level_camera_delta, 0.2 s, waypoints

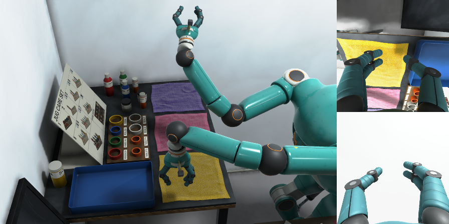R 70 610 1472, 10 -47 88, 99 14 -4, 46, tips 0 -32 145, 12 31 147, -12 31 147. L 6 1005 888, 0 100 1, -100 0 -9, 45, tips 0 32 146, 12 -30 146, -12 -30 146. Base. Camera 1110, -2 61 79, 100 3 0

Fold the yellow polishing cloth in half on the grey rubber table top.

R479485487514496490501t500500500i500501500m500501500 L501499500500500500501t500500500i500500500m500500500 B499501500
